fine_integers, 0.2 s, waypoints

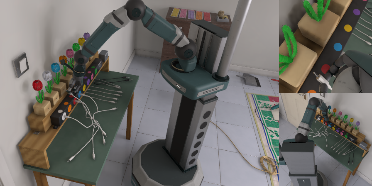R 636 -215 230, 62 30 -72, -52 -53 -67, 1, tips 18 34 106, 19 55 108, 7 45 63. Base. Camera 877 855 1040, -44 -68 -59, -86 50 7
63553,-21486,22961,-22478,10358,-6326,59,1795,3437,10623,1872,5481,10809,677,4511,6290,0,0,0

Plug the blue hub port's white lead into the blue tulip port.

64075,-21802,22848,-22455,10355,-6346,0,1858,4175,10296,2017,4525,10230,676,4516,6335,4,0,-2
